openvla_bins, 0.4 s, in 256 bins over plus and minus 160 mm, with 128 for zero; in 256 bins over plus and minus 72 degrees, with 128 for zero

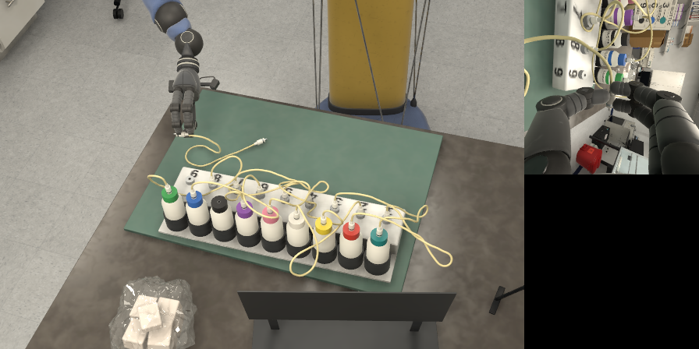R -201 -106 1897, -1 95 -30, -11 -30 -95, 1, tips 0 -14 160, 15 7 160, -15 13 161. Base. Camera 1548, -8 -64 -77

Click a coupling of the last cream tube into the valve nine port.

129 137 128 115 171 116 0 128 128 128 128 128 128 128 128 128 128 128 128
